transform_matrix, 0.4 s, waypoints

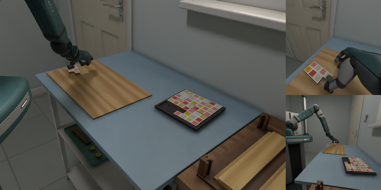R 160 595 46, -36 41 -84, 75 66 0, 34, tips 15 13 110, 16 81 111, 7 44 74. Base. Camera 505 -426 518, -3 86 -52, 100 5 2
matrix: -0.555 0.750 -0.359 0.160 0.630 0.661 0.409 0.595 0.544 0.001 -0.839 0.046; gripper: 0.034; thumb: 0.015 0.013 0.110; index: 0.016 0.081 0.111; middle: 0.007 0.044 0.074
base: 0.000 0.000 0.000

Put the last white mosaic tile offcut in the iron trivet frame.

matrix: -0.538 0.732 -0.419 0.111 0.577 0.682 0.450 0.626 0.615 0.000 -0.789 0.026; index: 0.016 0.080 0.111
